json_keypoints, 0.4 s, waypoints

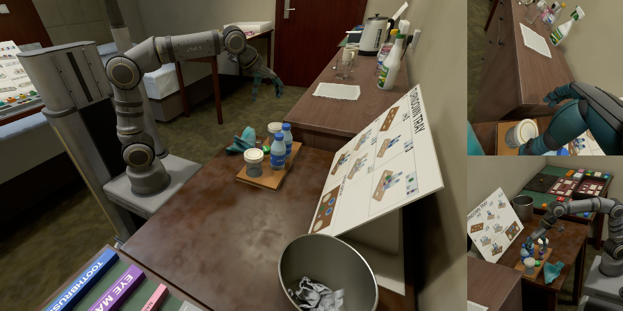R 395 313 191, 0 1 -100, 70 72 1, 73, tips 13 -3 104, 18 82 106, 4 82 105. Base. Camera 687 -379 481, -44 69 -58, 86 50 -7
{"arm": {"points": [395.6, 311.2, 311.1, 363.0, 279.1, 190.8, 427.9, 345.9, 191.4], "thumb": [12.6, -3.4, 104.3], "index": [17.6, 82.3, 105.5], "middle": [3.5, 82.4, 105.2]}, "base": [0.0, 0.0, 0.000]}

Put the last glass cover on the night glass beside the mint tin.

{"arm": {"points": [374.4, 314.2, 348.6, 341.4, 281.9, 228.4, 406.2, 348.6, 228.7], "thumb": [12.6, -3.3, 104.4], "index": [17.3, 82.0, 105.6], "middle": [3.6, 82.4, 105.2]}, "base": [0.0, -0.1, 0.000]}
